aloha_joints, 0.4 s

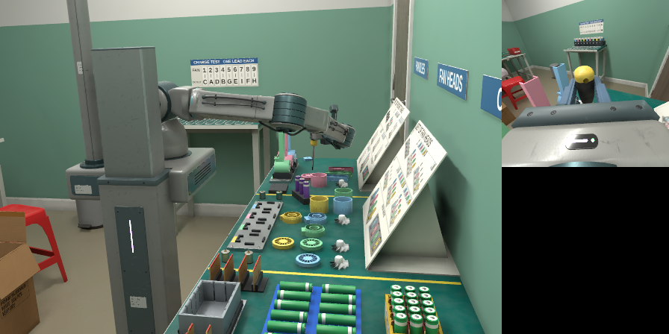R joints 97 93 70 77 15 51 -114, 537 -419 968, 87 49 -5, 49 -87 0, 33. Torso joints 583. Base. Camera -1285 -549 1285, 95 20 -24, 20 -98 -4
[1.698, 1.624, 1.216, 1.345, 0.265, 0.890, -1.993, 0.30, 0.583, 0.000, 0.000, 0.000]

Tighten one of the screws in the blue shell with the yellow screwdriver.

[1.655, 1.413, 1.092, 1.398, 0.196, 0.803, -1.851, 0.00, 0.583, 0.000, 0.000, 0.000]
